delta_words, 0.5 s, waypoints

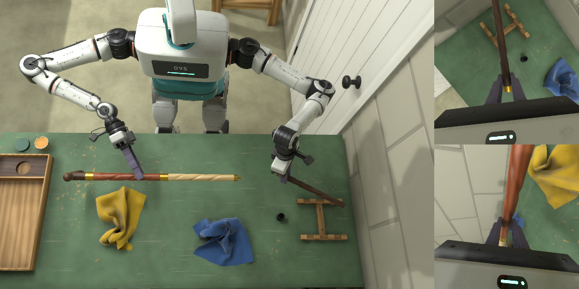R -230 1222 364, 47 31 -83, 0 94 35, 26. L 290 1243 372, 19 96 -20, -48 -9 -87, 21. Base. Camera 1413, 3 93 37, 100 -3 0

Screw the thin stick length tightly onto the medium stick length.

R up 2 away 1 tipaway 0 close 26 L left 83 up 19 near 12 tipnear 4 ccw 27 tipleft 4 close 21 B500500500
